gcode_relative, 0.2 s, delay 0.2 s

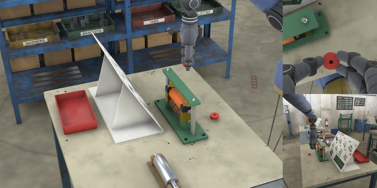R 530 -290 172, 1 0 -100, -55 -83 0, 23, tips 0 -23 175, 15 23 177, -15 22 178. Base. Camera 1438 1013 1034, -39 -75 -54, -87 48 -3

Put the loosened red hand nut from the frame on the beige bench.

G91 G1 X-8.6 Y0.9 Z-15.1 A0.1 B0.0 C-8.1 S8.9
